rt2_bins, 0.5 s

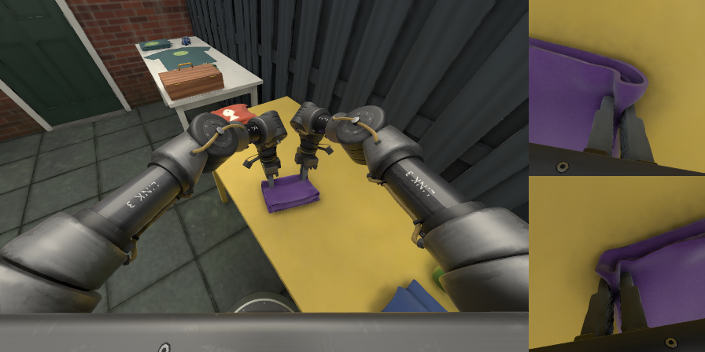R 625 -170 827, -21 3 -98, -96 -21 20, 8. L 587 -29 828, -18 -11 -98, 96 21 -20, 8. Base. Camera 126 0 1418, 65 0 -76, 0 -100 0

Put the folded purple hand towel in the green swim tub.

0 116 125 163 131 112 135 254 117 124 163 131 110 133 244 128 128 128
